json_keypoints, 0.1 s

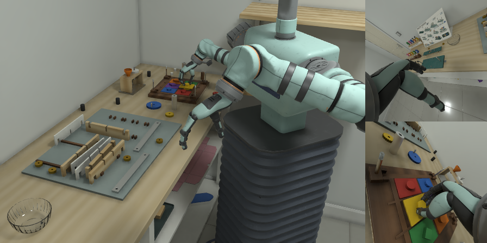R 50 -662 49, -1 0 -100, 98 -20 -1, 17, tips 13 23 104, 18 53 105, 3 51 105. L 483 315 362, 0 0 -100, -100 0 0, 81, tips 13 10 103, 18 -89 104, 3 -90 105. Base. Camera 860 995 828, -38 -79 -48, -91 42 2
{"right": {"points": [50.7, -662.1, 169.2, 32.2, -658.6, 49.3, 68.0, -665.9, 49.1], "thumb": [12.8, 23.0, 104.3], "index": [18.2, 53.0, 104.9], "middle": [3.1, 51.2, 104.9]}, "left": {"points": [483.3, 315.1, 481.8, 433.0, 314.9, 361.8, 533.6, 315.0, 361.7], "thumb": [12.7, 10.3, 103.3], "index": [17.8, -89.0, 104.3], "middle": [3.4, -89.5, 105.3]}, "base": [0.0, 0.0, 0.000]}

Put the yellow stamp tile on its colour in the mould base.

{"right": {"points": [50.4, -661.7, 165.3, 38.6, -659.6, 45.4, 59.7, -664.1, 45.2], "thumb": [13.4, 34.4, 101.5], "index": [17.7, 47.3, 103.2], "middle": [3.5, 45.3, 102.4]}, "left": {"points": [483.5, 315.0, 481.8, 433.0, 314.7, 361.8, 533.6, 314.8, 361.7]}, "base": [0.0, 0.1, 0.000]}
